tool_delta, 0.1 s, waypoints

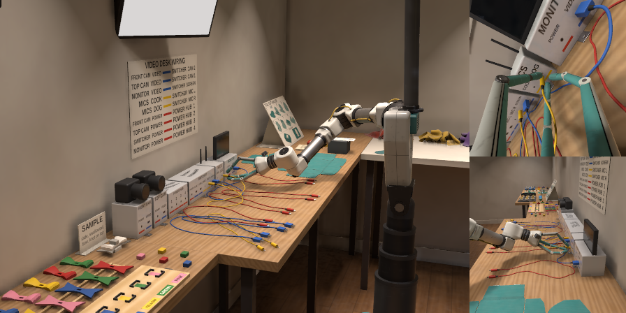R -20 677 2571, -87 38 32, 35 93 -13, 16, tips 0 -20 199, 10 5 199, -11 6 200. Base. Camera 717, 0 22 98, 100 0 0

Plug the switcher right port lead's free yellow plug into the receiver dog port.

R499501501498500500499t500500500i500500500m503498498 B500499500
